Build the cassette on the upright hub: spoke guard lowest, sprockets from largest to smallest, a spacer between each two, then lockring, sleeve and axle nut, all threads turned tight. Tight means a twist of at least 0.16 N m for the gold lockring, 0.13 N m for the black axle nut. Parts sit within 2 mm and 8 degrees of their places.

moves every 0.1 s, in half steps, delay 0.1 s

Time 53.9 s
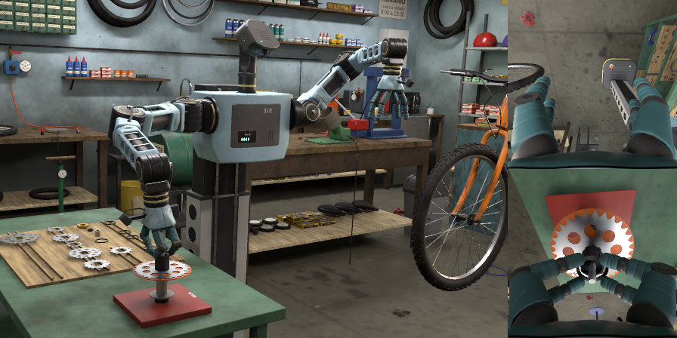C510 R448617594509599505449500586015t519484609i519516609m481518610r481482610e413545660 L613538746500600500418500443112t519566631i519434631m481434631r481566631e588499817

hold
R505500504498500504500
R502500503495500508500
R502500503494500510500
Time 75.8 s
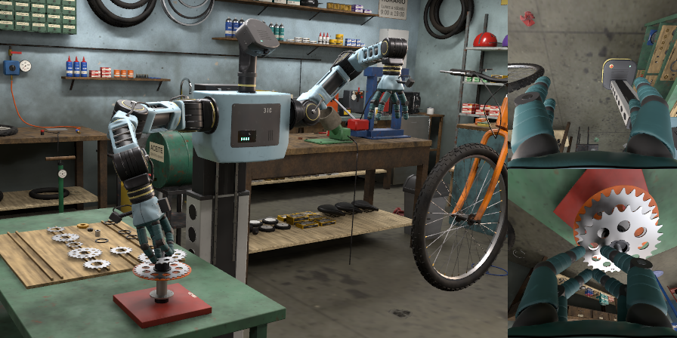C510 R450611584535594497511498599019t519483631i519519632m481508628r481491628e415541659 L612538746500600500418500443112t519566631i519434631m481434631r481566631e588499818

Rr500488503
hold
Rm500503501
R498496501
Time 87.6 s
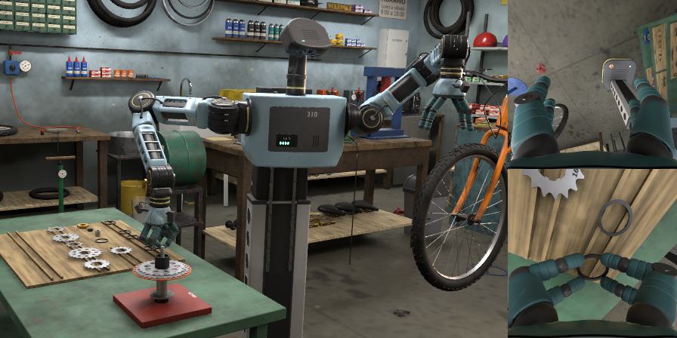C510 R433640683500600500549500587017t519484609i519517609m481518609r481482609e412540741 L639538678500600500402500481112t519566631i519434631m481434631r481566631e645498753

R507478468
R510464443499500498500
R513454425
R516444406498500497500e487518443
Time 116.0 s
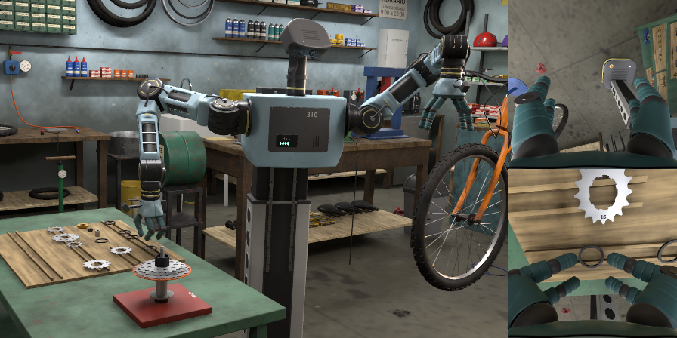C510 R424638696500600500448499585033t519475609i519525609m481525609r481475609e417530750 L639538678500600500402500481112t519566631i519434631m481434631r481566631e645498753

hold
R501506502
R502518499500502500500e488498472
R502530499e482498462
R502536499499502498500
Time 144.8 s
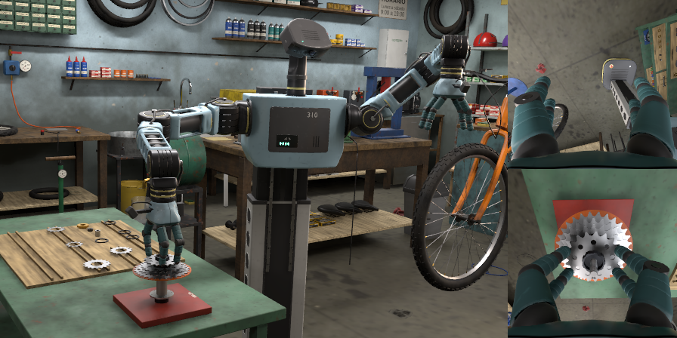C510 R449616594501600500445501583060t519463631i519538631m481539631r481463631e431548668 L639538678500600500402500481112t519566631i519434631m481434631r481566631e645499753

Rt500501500i500495500m500495500r500504500
Rt500495500i500504500m500503500r500495500
Rt500494500i500505500m500505500r500494500
Rr500494500
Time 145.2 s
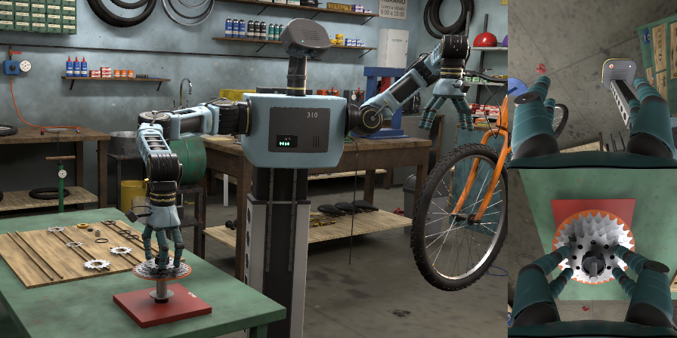C510 R448617594501600500445501583063t519460631i519539631m481539631r481461631e431549668 L639538678500600500402500481112t519566631i519434631m481434631r481566631e645499753

Rt500498500m500503500r500497500
Ri500501500
R501496502
R501482502
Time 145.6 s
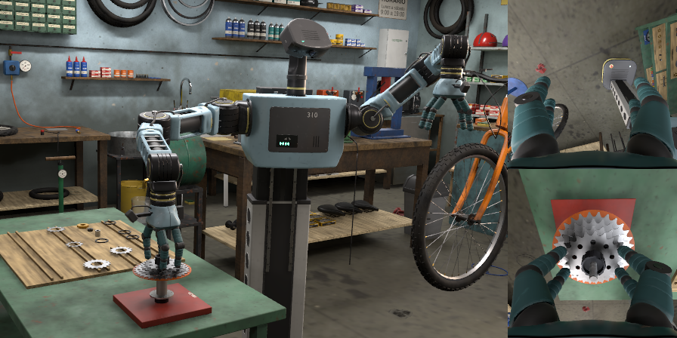C510 R448617594501600500445501583070t519457631i519543631m481543631r481457631e431549668 L639538678500600500402500481112t519566631i519434631m481434631r481566631e645499753

R499466503
R499444503
R499428503
R499424503
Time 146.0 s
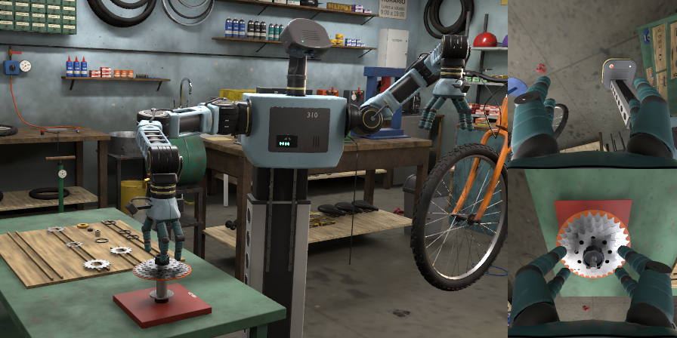C510 R448610594501600499445501583070t519457631i519543631m481543631r481457631e430546669 L639538678500600500402500481112t519566631i519434631m481434631r481566631e645499753

R499430503
R499452503
hold
hold
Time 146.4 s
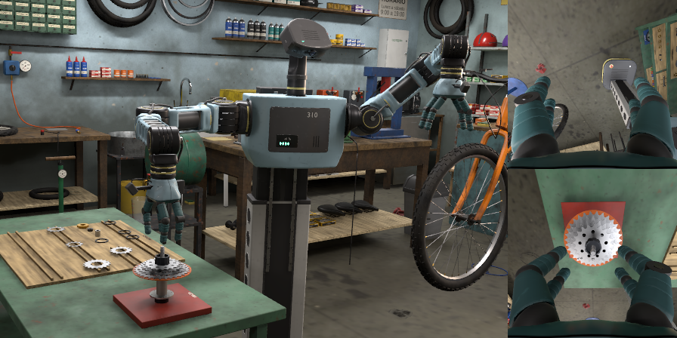C510 R448600594501600499445501583070t519457631i519543631m481543631r481457631e429544669 L639538678500600500402500481112t519566631i519434631m481434631r481566631e645499753

hold
hold
B502501496
B508505485
B516511469
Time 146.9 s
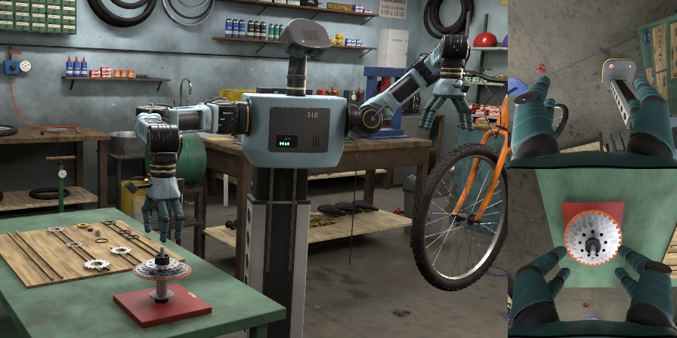C510 R447600595501600499446501584070t519457631i519543631m481543631r481457631e429543669 L638538677500600500402500482112t519566631i519434631m481434631r481566631e646499750

B524516454
B531520441
B536522433
B538524428
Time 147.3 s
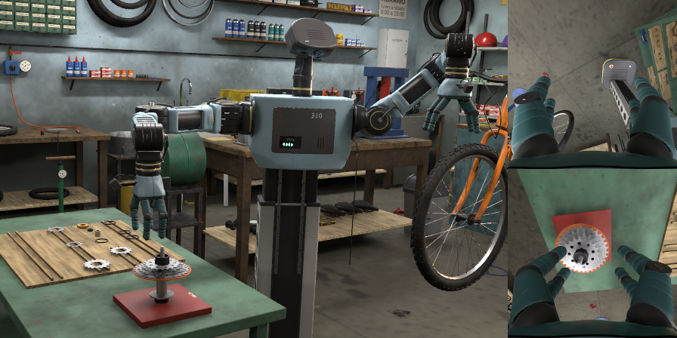C510 R435600598501600499458501591070t519457631i519543631m481543631r481457631e428544676 L636538653500600500400500496112t519566631i519434631m481434631r481566631e654498721

B538524428
B536522432
B532519441
B525516453
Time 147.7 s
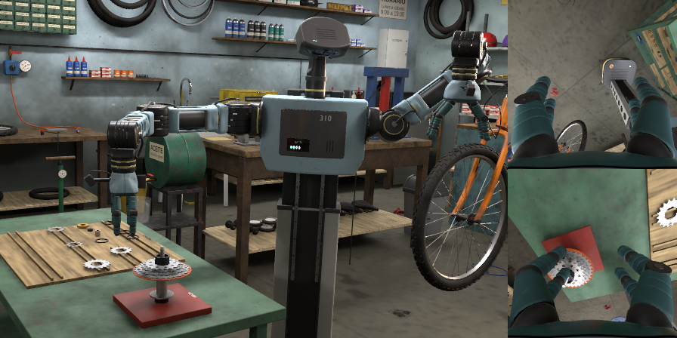C510 R419600607500600499477501597070t519457631i519543631m481543631r481457631e427543684 L627538620500600500401500516112t519566631i519434631m481434631r481566631e658499685

B516511467
B508505484
hold
hold
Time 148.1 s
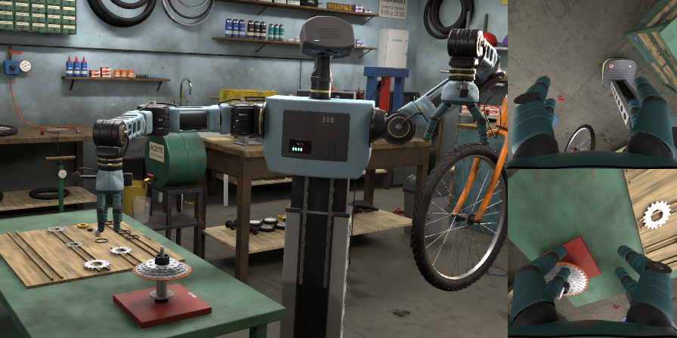C510 R413600611500600499485501599070t519457631i519543631m481543631r481457631e427543687 L621538607500600501403500524112t519566631i519434631m481434631r481566631e658499673

hold
hold
hold
hold
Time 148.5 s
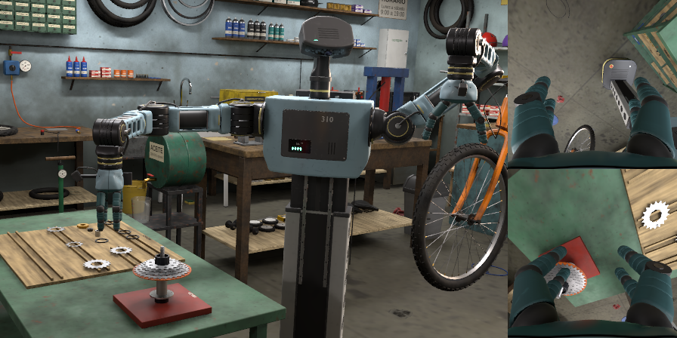C510 R413600611501600499485501599070t519457631i519543631m481543631r481457631e427543687 L621538607500600500403500524112t519566631i519434631m481434631r481566631e658499673

hold
hold
Rt500499500i500501500
Rt500495501i500506501m500505501r500495501
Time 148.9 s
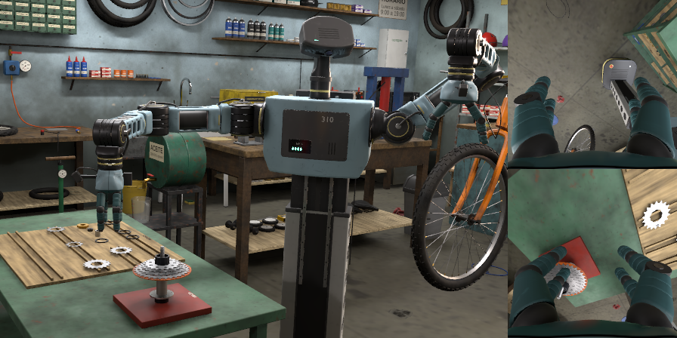C510 R413600611500600499485501599070t519457631i519543631m481543631r481457631e427543687 L621538608500600500403500524112t519566631i519434631m481434631r481566631e658499673

Rt500487501i500514501m500514501r500486501
Rt500483500i500519500m500519500r500481500
Rt500483499i500517499m500518499r500482499
Ri500511499
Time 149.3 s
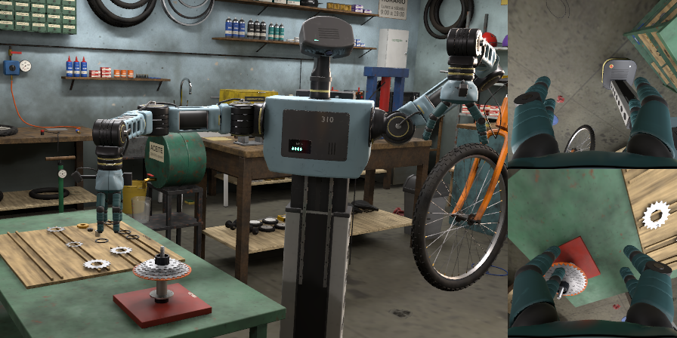C510 R413600611500600499485501599100t519442632i519558632m481558632r481442632e427543687 L621538608500600500403500524112t519566631i519434631m481434631r481566631e658499673

hold
hold
hold
R500504519t500510500i500490500m500490500r500510500
R499510538500498500500t500512500i500488500m500488500r500512500
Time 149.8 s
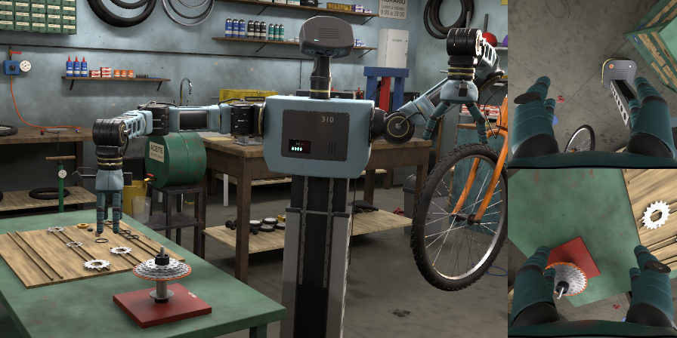C510 R413600611500600499485501599112t519434631i519565631m481566631r481434631e427544687 L621538608500600500403500524112t519566631i519434631m481434631r481566631e658499673

R496516563500496500500t500511500i500489500m500489500r500511500
R495522582500496500500t500511499i500490499m500489499r500510499
R493528602500494500500t500512498i500489500m500489500r500511500
R492532616502494499500t500512492i500489495m500489495r500511496
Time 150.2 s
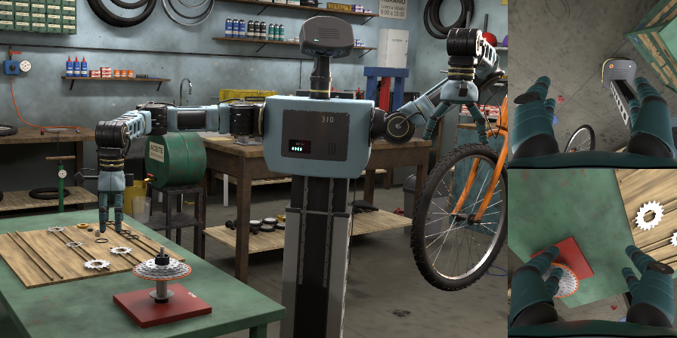C510 R412603621500600499483501599084t519451631i519551631m481551631r481449631e424544700 L621538608500600500403500524112t519566631i519434631m481434631r481566631e658499673

R491534626502494499500t500516484i500488488m500488488r500511489
R491536629502494499500t500515483i500483482m500483482r500516483
R492536631502492499500t500511487i500486484m500486484r500515484
R492536631502492499500t500504495i500489489m500489489r500512488
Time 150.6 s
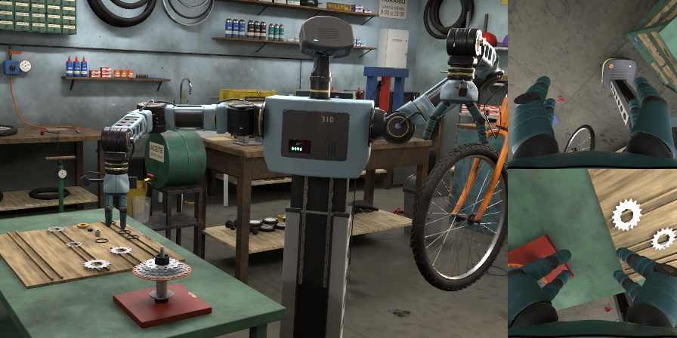C510 R411609641500600499479501598047t519470614i519533618m481533618r481465620e423544719 L621538608500600500403500524112t519566631i519434631m481434631r481566631e658499673

R492536631502492499500t500503498i500496496m500496496r500504495
R492538631502494499500t500502498i500498497m500498497r500502497
R492538631501494497500t500501500i500500499m500499500r500500499e534486601
R492536631501494497500t500502499i500496498m500496498r500504498e541486597
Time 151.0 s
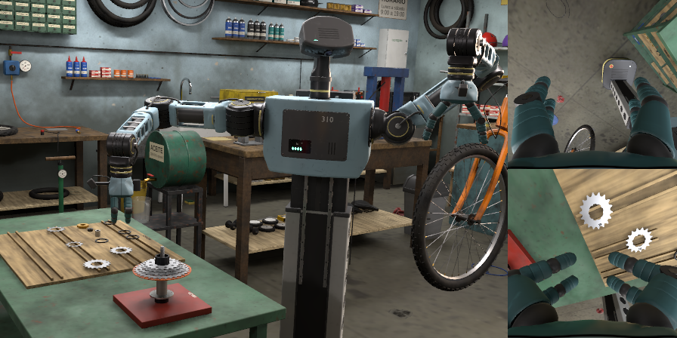C510 R409616663500600499475500597035t519475610i519526611m481527611r481473611e427540737 L621538608500600500403500524112t519566631i519434631m481434631r481566631e658499673

R492536631502492499500t500500499i500499499m500499499r500502499e546486593
R492536631502492499500t500502498i500496498m500496498r500504498
R493536630500492500500t500499500i500500499m500501499r500500499
R493536630500494500500i500501500m500501500
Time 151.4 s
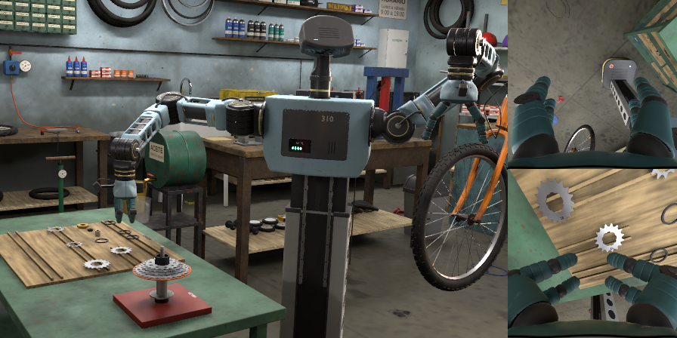C510 R407623687500600500470501595031t519476609i519524609m481524609r481476609e435538752 L621538608500600500403500524112t519566631i519434631m481434631r481566631e658498673

R492536628500494500500e553482562
R492536628502494499500e554484556
R493534621502494499500e549490548
R494532611503494501500e544490539
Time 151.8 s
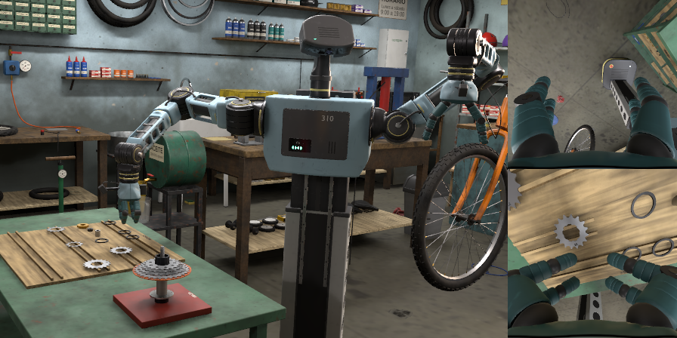C510 R406628706501600499467501594034t519475610i519525609m481525610r481475609e444535762 L621538608500600500403500524112t519566631i519434631m481434631r481566631e658499673

R494532592501494502500
R495536573
R496540549500496500500
R499540529
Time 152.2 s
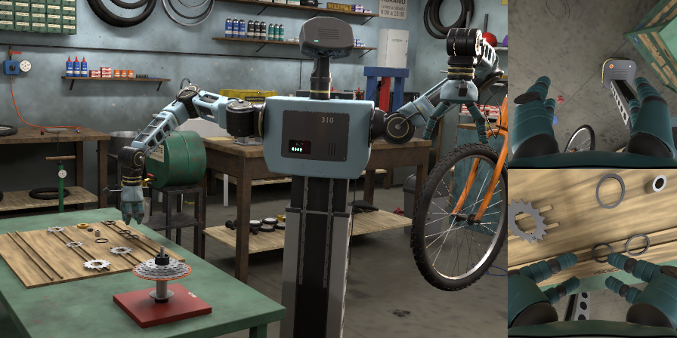C510 R405634721500600500464500593034t519475610i519525609m481525610r481475609e448534765 L621538608500600500403500524112t519566631i519434631m481434631r481566631e658499673

R499530514
hold
hold
hold
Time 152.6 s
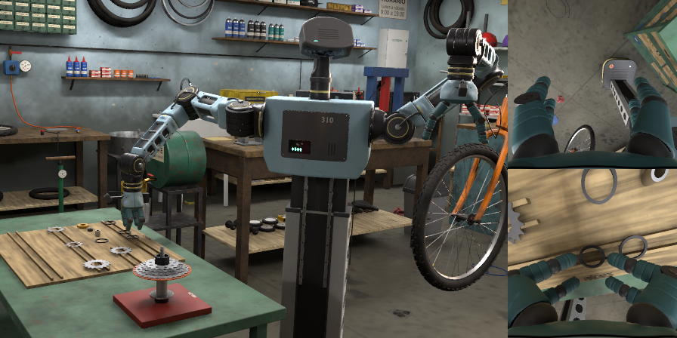C510 R405639724501600500463500593034t519475610i519525609m481525610r481475609e447535765 L621538608500600500403500524112t519566631i519434631m481434631r481566631e658499673

hold
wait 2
R501500497
hold
hold
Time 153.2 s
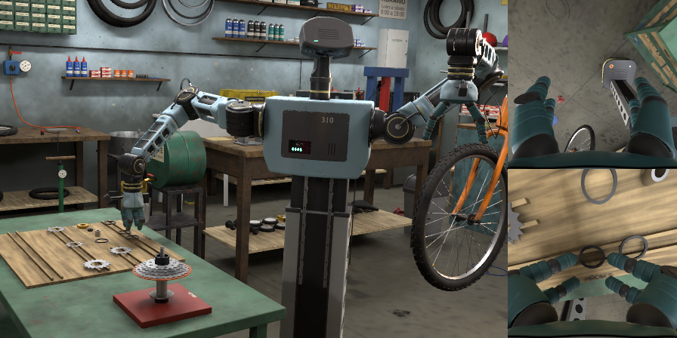C510 R405639723500600500463500593034t519475610i519525609m481525610r481475609e447535765 L621538608500600500403500524112t519566631i519434631m481434631r481566631e658499673

hold
R501510502
R501522502501502502500
R501532502e489516493
R501532502
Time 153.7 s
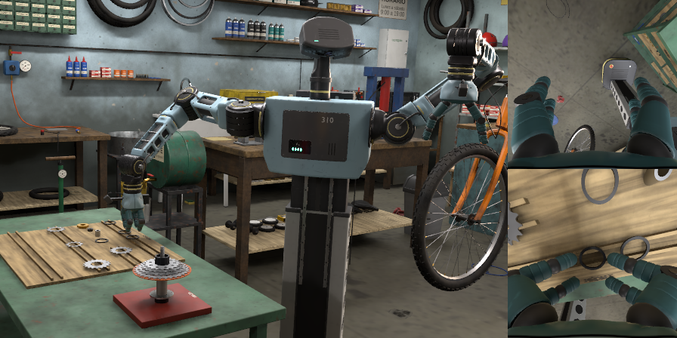C510 R405641723500600500464500593034t519475610i519525609m481525610r481475609e446537764 L621538608500600500403500524112t519566631i519434631m481434631r481566631e658499673

R501528502500502500500
R503522501
R502514499
hold
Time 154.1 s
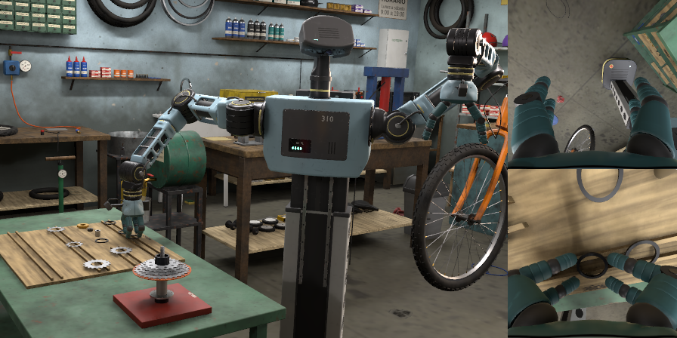C510 R405646724500600500465500594034t519475610i519525609m481525610r481475609e444539762 L621538608500600500403500524112t519566631i519434631m481434631r481566631e658498673

hold
Rt500505500i500495500m500496500r500505500
R501500502
Rm500496500r500505500
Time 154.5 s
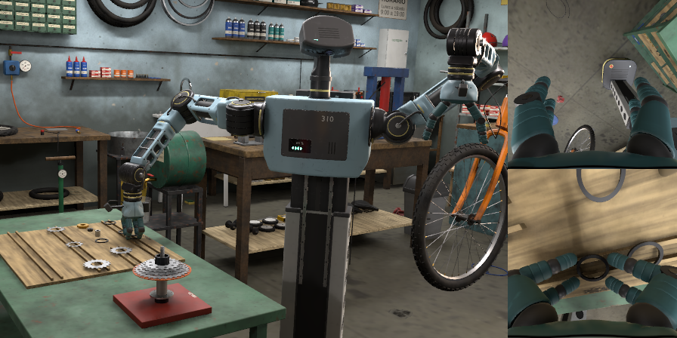C510 R405646723500600500465500594029t519477610i519523609m481523610r481477609e444539762 L621538608500600500403500524112t519566631i519434631m481434631r481566631e658498673

Rt500505500i500495500m500494500r500505500
Rt500505500i500495500r500505500
Rt500505500i500495500m500494500r500505500
Rt500505500i500495500m500497500r500503500
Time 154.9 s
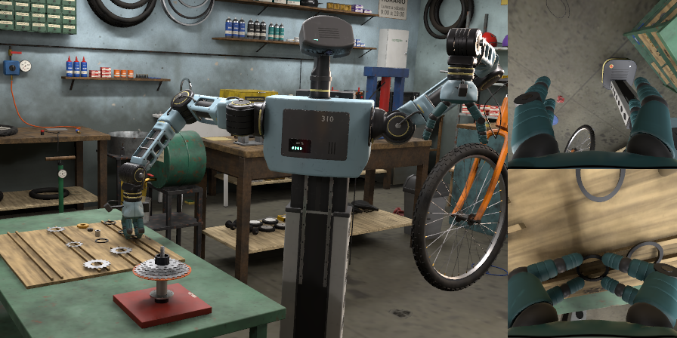C510 R405646723500600500465500594019t519483610i519518610m481518610r481482610e444539762 L621538608500600500403500524112t519566631i519434631m481434631r481566631e658498673

Rt500502498i500497498m500497498r500502498
Rt500503497i500495496m500494496r500505496
hold
Rm500495496
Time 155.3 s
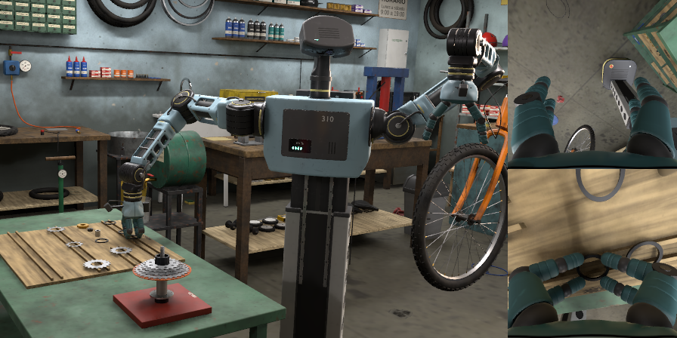C510 R405646723500600500465500594019t519483610i519518609m481518610r481483609e444539762 L621538608500600500403500524112t519566631i519434631m481434631r481566631e658498673

hold
R500498500
R500494500
R501488502
R503484501
R503478501
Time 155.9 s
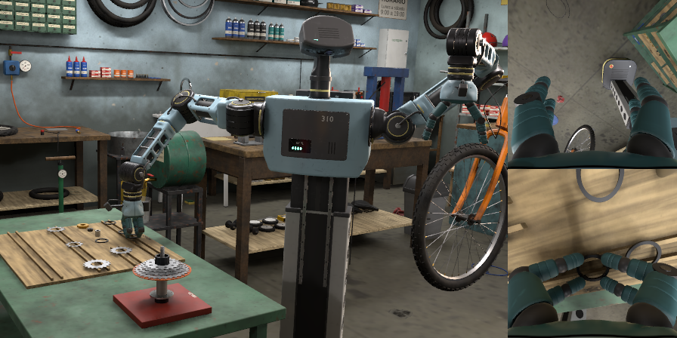C510 R405645723500600500465500594019t519483609i519518609m481518610r481483609e445538763 L621538608500600500403500524112t519566631i519434631m481434631r481566631e658498673

R500474500
R501472502
R500478500
hold
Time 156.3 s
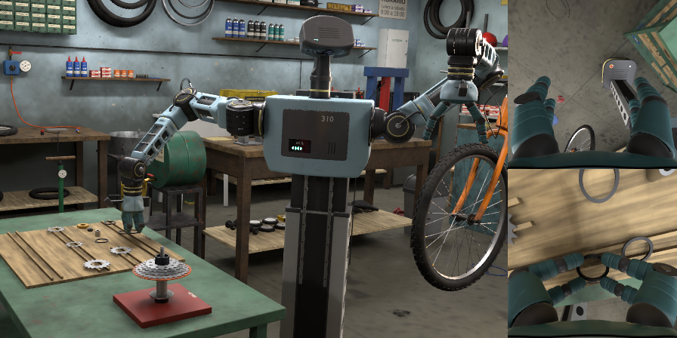C510 R405641723500600500465500594019t519483609i519518609m481518610r481483609e446536764 L621538608500600500403500524112t519566631i519434631m481434631r481566631e658498673

hold
hold
hold
R507494484
R513488467e495502496
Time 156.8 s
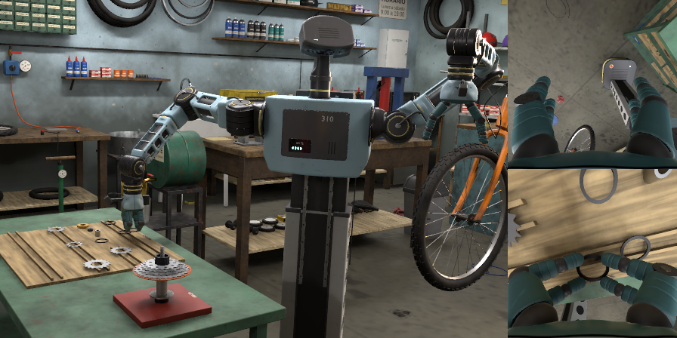C510 R405640722500600500465500594019t519483609i519518609m481518610r481483609e446536764 L621538608500600500403500524112t519566631i519434631m481434631r481566631e658498673

R522478443e489502490
R527472424e485502486
R533466403499500498500e474502476
R537462390e466504467
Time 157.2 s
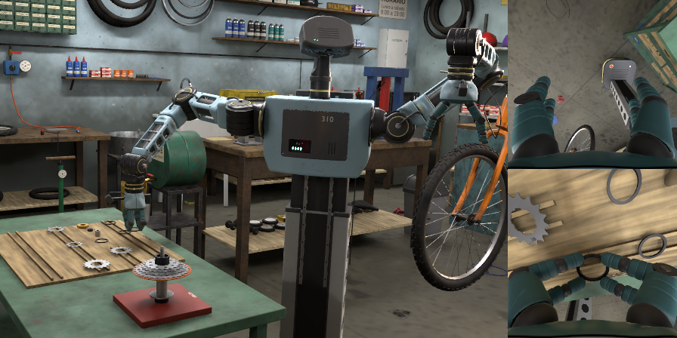C510 R409636712500600500465500594019t519483609i519518609m481518609r481483609e444536762 L621538608500600500403500524112t519566631i519434631m481434631r481566631e658498673

R542458382501500497500e461514458
R542458379
R544456378501500497500
R543456377
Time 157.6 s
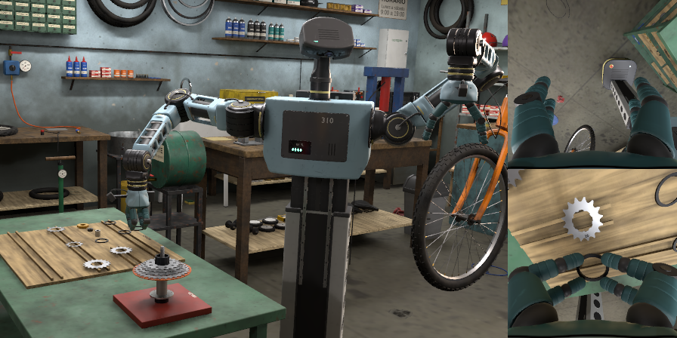C510 R416629691501600501465499594019t519483610i519518609m481518609r481483609e437538754 L621538608500600500403500524112t519566631i519434631m481434631r481566631e657499673

R543456377
R543456377501500497500
R544456378
R542456379
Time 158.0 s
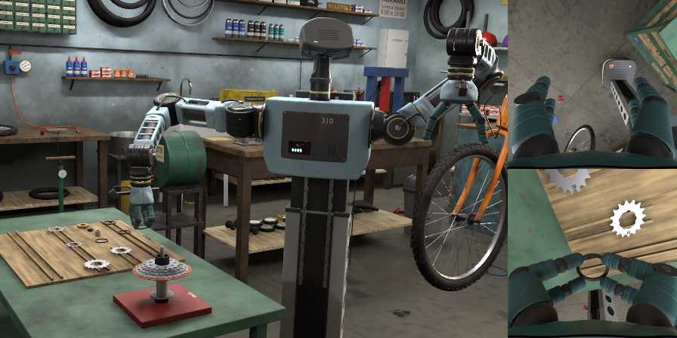C510 R423622671502600502465499594019t519483610i519518609m481518609r481483609e429541741 L621538608500600500403500524112t519566631i519434631m481434631r481566631e657499673

R542456379499500498500
R542456379498500497500
R544456378e477510388
R544456378e484506384
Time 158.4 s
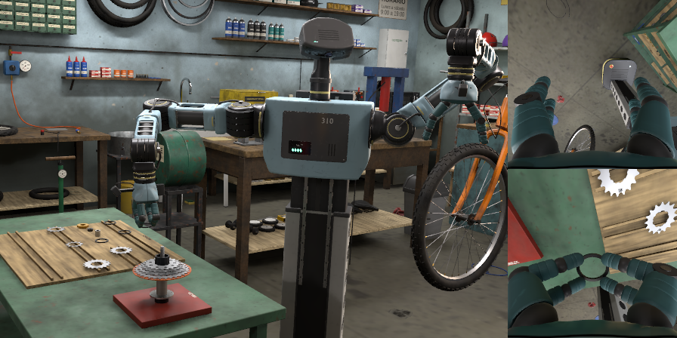C510 R430615650504600502465500594019t519483610i519518609m481518609r481483609e423544724 L621538608500600500403500524112t519566631i519434631m481434631r481566631e658499673

R544456378499498498500e490498378
R544458378
R543462377
R543470377499500498500m500496499r500504498
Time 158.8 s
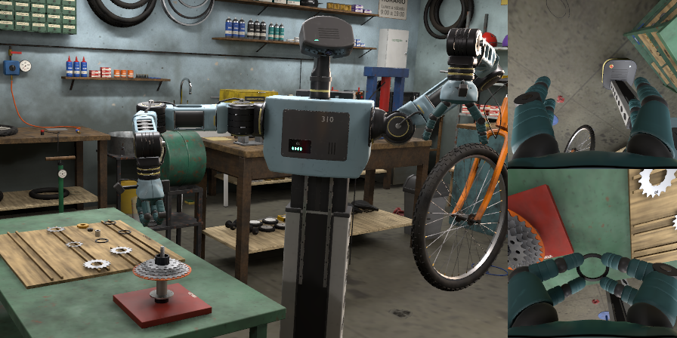C510 R437608629505600502465500594019t519483610i519518609m481518609r481483609e423544703 L621538608500600500403500524112t519566631i519434631m481434631r481566631e658499673

R543480377
R543488381
R540494390
R534500405
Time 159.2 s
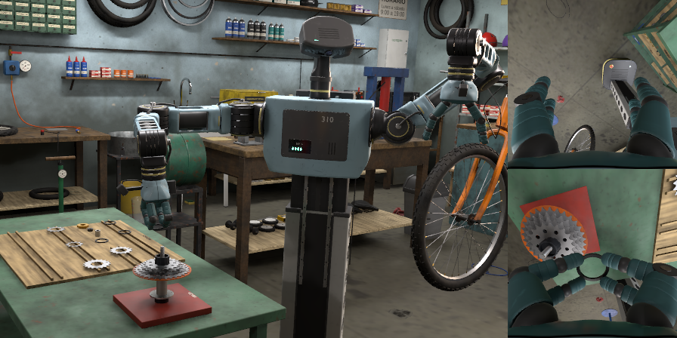C510 R444605609506600503465500594019t519483609i519518609m481518610r481483609e429544683 L621538608500600500403500524112t519566631i519434631m481434631r481566631e658499673

R527510421497500499500
R522520436
R515536454
R510548471500500500500
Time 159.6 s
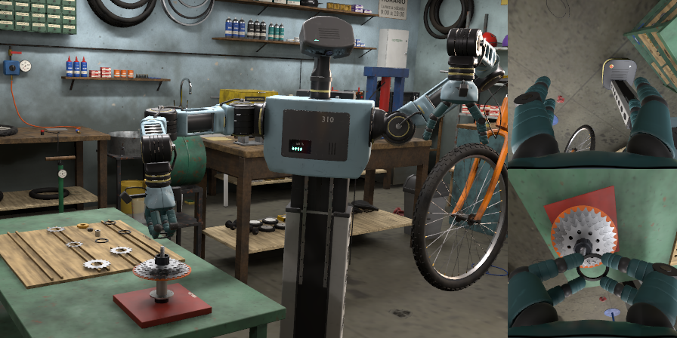C510 R448608596507600503465500594019t519483609i519518610m481518610r481483609e436546671 L621538608500600500403500524112t519566631i519434631m481434631r481566631e658499673

R503552486
R501546495
R498530501
hold
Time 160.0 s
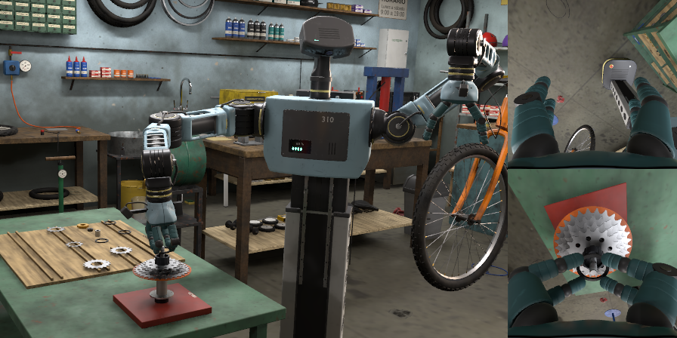C510 R449616594507600503465500594019t519483609i519518610m481518610r481483609e439549668 L621538608500600500403500524112t519566631i519434631m481434631r481566631e658499673

hold
hold
hold
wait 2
R500500504
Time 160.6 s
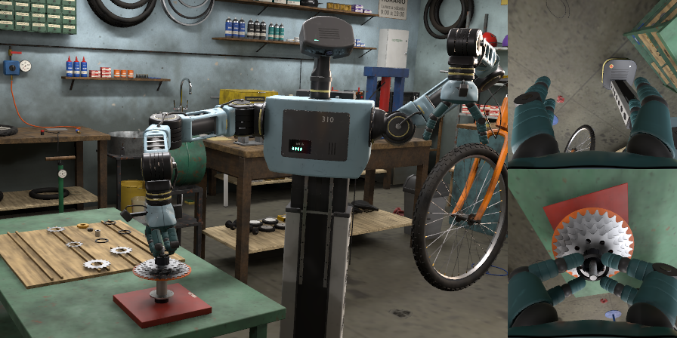C510 R448616594507600503465500594019t519483609i519518610m481518610r481483609e439549668 L621538608500600500403500524112t519566631i519434631m481434631r481566631e658499673

hold
hold
R499498503
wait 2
R498502501498500501500
R498506501
